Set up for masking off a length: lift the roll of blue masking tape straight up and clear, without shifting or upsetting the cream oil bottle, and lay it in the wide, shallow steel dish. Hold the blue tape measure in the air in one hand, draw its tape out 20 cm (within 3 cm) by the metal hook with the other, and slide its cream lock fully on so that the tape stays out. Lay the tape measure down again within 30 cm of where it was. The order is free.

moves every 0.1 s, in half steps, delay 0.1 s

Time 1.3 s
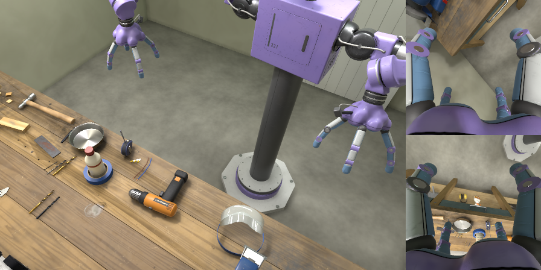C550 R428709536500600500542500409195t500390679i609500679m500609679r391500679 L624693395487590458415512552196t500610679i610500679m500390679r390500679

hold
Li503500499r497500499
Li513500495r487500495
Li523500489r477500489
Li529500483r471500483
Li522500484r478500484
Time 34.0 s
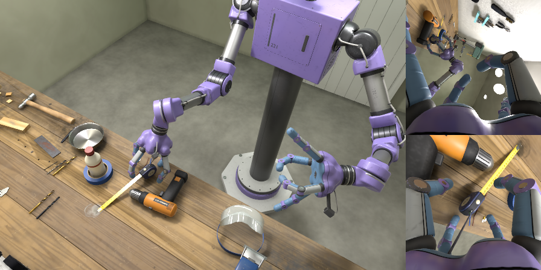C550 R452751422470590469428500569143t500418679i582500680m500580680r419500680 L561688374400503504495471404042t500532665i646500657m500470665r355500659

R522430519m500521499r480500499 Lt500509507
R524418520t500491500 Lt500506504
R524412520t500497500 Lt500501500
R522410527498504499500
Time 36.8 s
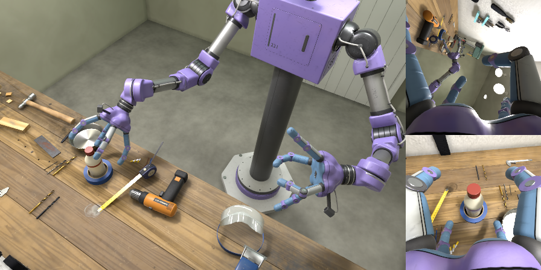C550 R404734428447555435470559575182t500399679i601500679m500601679r400500679 L561688374400503504495471404059t500540671i646500657m500461671r355500659

R468550465
R473542468
R478534471
R481524476
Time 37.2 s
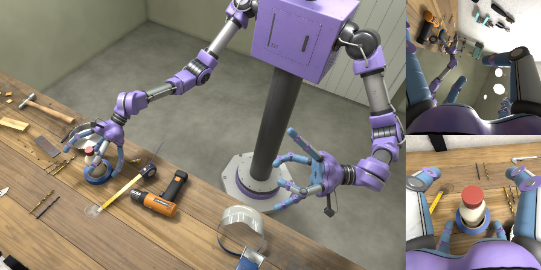C550 R397745420447555435470559575182t500399679i601500679m500601679r400500679 L561688374400503504495471404059t500540671i646500657m500461671r355500659

R485516481
R491510490
hold
R500500500
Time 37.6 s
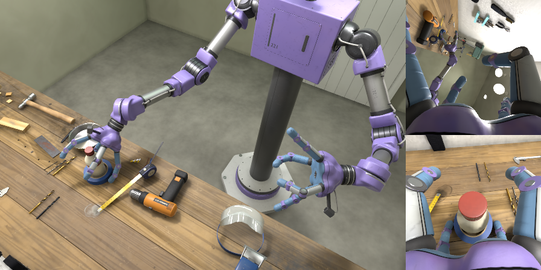C550 R395748417447554435469559575182t500399679i601500679m500601679r400500679 L561688374400503504495471404059t500540671i646500657m500461671r355500659

hold
Rm500493501r508500501
Rm500490501r510500501
Rm500491501r509500501
Rm500492500r508500500
Rm500493500r507500500
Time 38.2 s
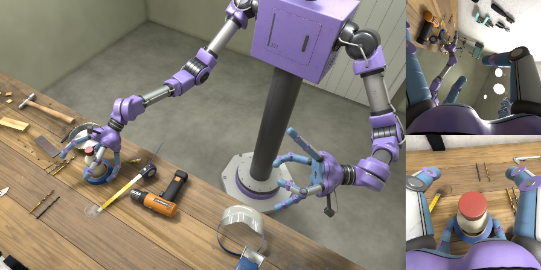C550 R395747417447554435469559575173t500399679i601500679m500591680r409500680 L561688374400503504495471404059t500540671i646500657m500461671r355500659

Rm500494500r507500500
Rm499493500r508500500
Rm498492500r509501500
Rm497491500r510503500
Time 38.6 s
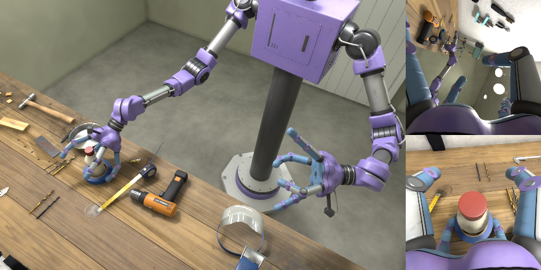C550 R395748417447554435469559575169t500399679i601500679m501587679r414498679 L561688374400503504495471404059t500540671i646500657m500461671r355500659

Rm495491500r511505500
Rm493490500r512508500
Rm491489500r513510500
hold
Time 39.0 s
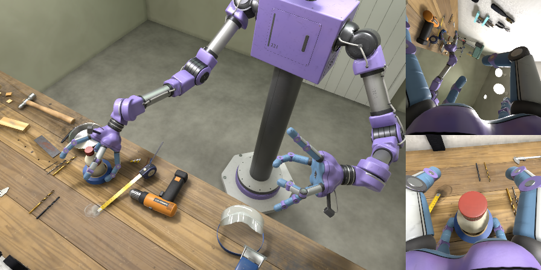C550 R395748417447554435469559575168t500399679i601500679m502587679r416498679 L561688374400503504495471404059t500540671i646500657m500461671r355500659

R500496500
R501484502
R502468501
R502450501m498493500r503501500
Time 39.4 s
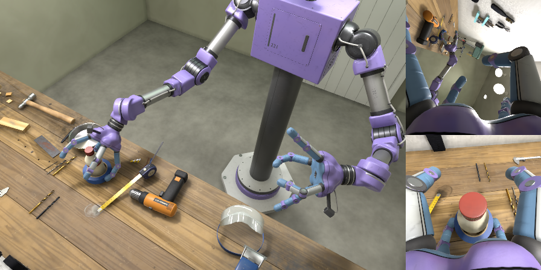C550 R395745417447554435469559575169t500399679i601500679m502587679r415499679 L561688374400503504495471404059t500540671i646500657m500461671r355500659

R500436500m496489500r505502500
R498420501m495487500r508503500
R500410500m493485500r511506500
R500408500m491484500r515508500
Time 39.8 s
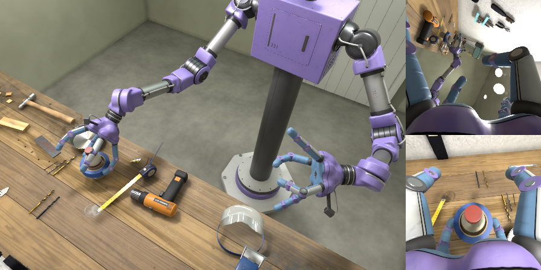C550 R395731417447554435469559575166t500399679i601500679m502585678r414497678 L561688374400503504495471404059t500540671i646500657m500461671r355500659

R500408500m489484500r516511500
R500408500
R497410503
R487426520503502495500
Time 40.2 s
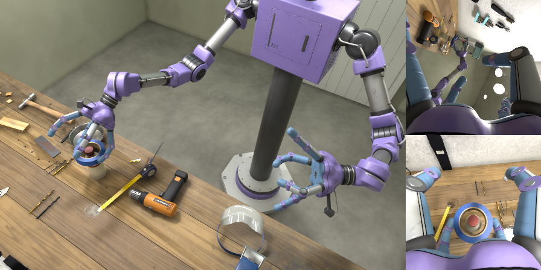C550 R395711418447554435469559575166t500399679i601500679m502584678r414498678 L561688374400503504495471404059t500540671i646500657m500461671r355500659

R472448543508506492500
R459474563511510489500
R454496575513512486500
R454522575513512486500
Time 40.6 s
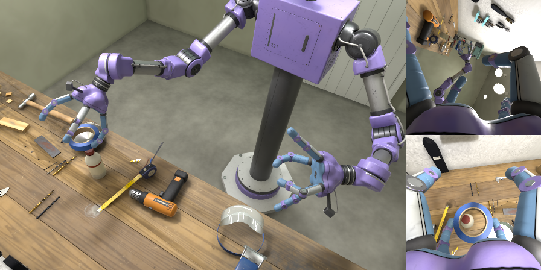C550 R389702428447561441477556580166t500399679i601500679m502584678r414498678 L561688374400503504495471404059t500540671i646500657m500461671r355500659

R454538568511510489500
R461556561509508489500
R466566557510508491500
R467572553510508491500
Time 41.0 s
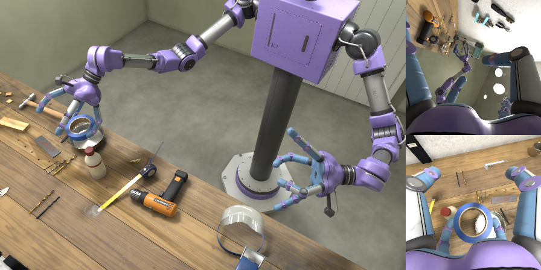C550 R380711442449570450488551585166t500399679i601500679m502584678r414498678 L561688374400503504495471404059t500540671i646500657m500461671r355500659

R466570551510510491500
R471564547508508492500
R474556542507506494500
R478548535507506494500
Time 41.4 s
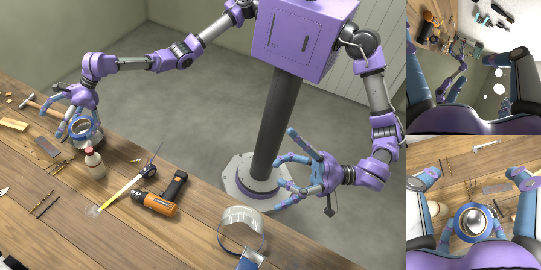C550 R373726453451576458496546589166t500399679i601500679m502584678r414498678 L561688374400503504495471404059t500540671i646500657m500461671r355500659

R483538528505506495500
R490520517503502497500
hold
hold
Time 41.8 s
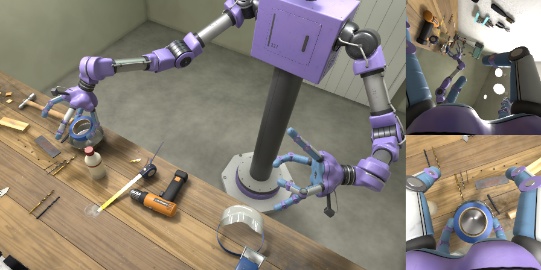C550 R370733458452579461500544590166t500399679i601500679m502584678r414498678 L561688374400503504495471404059t500540671i646500657m500461671r355500659

hold
hold
R499520498
R499538498
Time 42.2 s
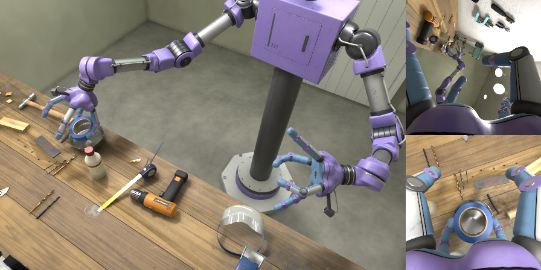C550 R370733458452579462499544590166t500399679i601500679m502584678r414498678 L561688374400503504495471404059t500540671i646500657m500461671r355500659

R500544500
R498532501
R500524500
R500520500
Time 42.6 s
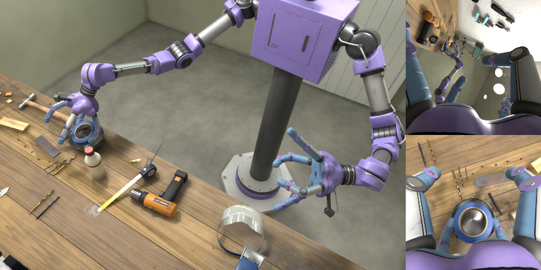C550 R370741458452579462499544590166t500399679i601500679m502584678r414498678 L561688374400503504495471404059t500540671i646500657m500461671r355500659

hold
hold
hold
R500500500m499499500r502501500
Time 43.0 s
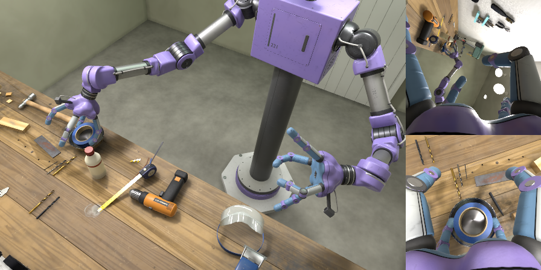C550 R370743458452579461499544590166t500399679i601500679m502584678r414498678 L561688374400503504495471404059t500540671i646500657m500461671r355500659

Rm500500501r500500501
R502490499t500499500i501500500m500501500r498500500
R502472501t500501500i498500500
R505450505i495500500
R511432509t500503500i493500500m499506500r495501500
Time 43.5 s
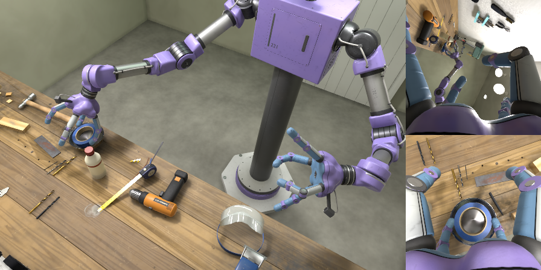C550 R370740458452579461499544590167t500399679i600500679m502586679r412497678 L561688374400503504495471404059t500540671i646500657m500461671r355500659

R519420516t500504500i496500500m499509500r492502500
R527414522t500504500m499508500r494502500
R534416524t500503500m499504500
R534418526
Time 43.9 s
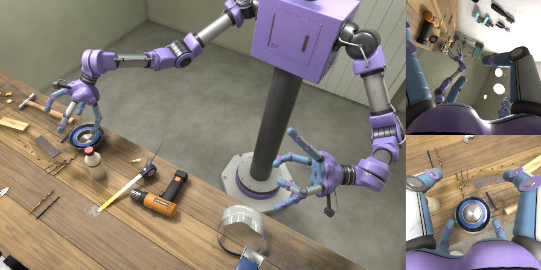C550 R374724461452579461499544590171t500403679i595500679m501593679r406499679 L561688374400503504495471404059t500540671i646500657m500461671r355500659

R532426525
R527436522
R516456514
R506480507
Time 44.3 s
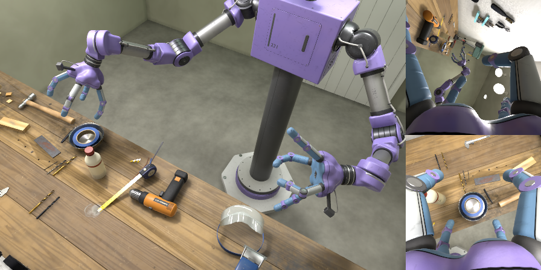C550 R381707467451578461499544590170t500405679i595500679m501595679r406500678 L561688374400503504495471404059t500540671i646500657m500461671r355500659

hold
hold
hold
hold
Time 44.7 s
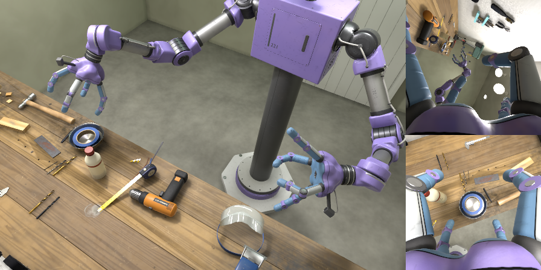C550 R381706467452579462499543590170t500405679i595500679m501595679r406500678 L561688374400503504495471404059t500540671i646500657m500461671r355500659

hold
hold
hold
hold
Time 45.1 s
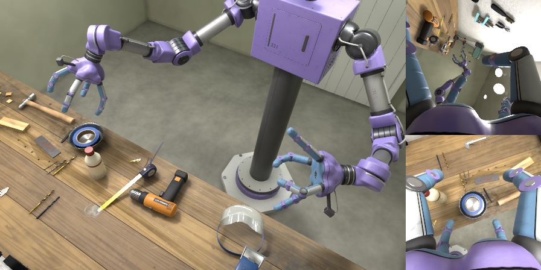C550 R381706467452579462499543590170t500405679i595500679m501595679r406500678 L561688374400503504495471404059t500540671i646500657m500461671r355500659

hold
hold
hold
hold
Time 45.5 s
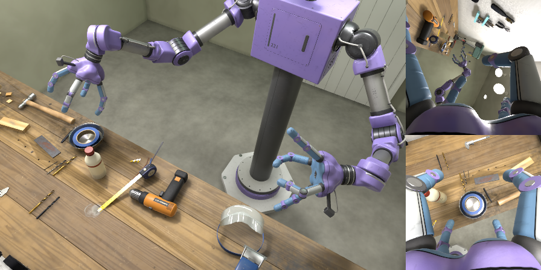C550 R381706467452579462499543590170t500405679i595500679m501595679r406500678 L561688374400503504495471404059t500540671i646500657m500461671r355500659

done
